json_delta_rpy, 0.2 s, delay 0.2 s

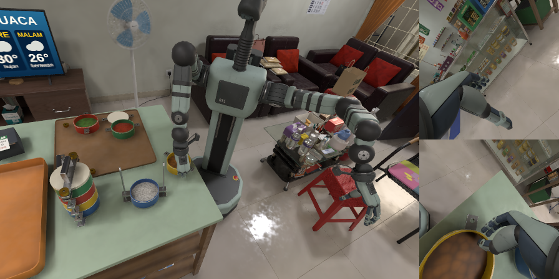R 446 -116 41, -28 -20 -94, 76 55 -35, 13, tips 13 26 104, 20 50 105, 5 52 105, -8 34 56. L 541 519 227, 5 3 -100, -76 -65 -5, 81, tips 13 10 103, 18 -89 104, 3 -89 105, -11 -90 102. Base. Camera 1041 44 810, -74 -8 -67, -24 96 15

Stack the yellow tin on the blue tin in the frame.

{"right": {"grip": 0.01, "thumb": {"thumb_x": 0.1, "thumb_y": 2.0, "thumb_z": 0.0}, "index": {"index_x": 0.1, "index_y": -3.0, "index_z": -0.8}, "middle": {"middle_x": 0.0, "middle_y": -2.4, "middle_z": 0.1}}}
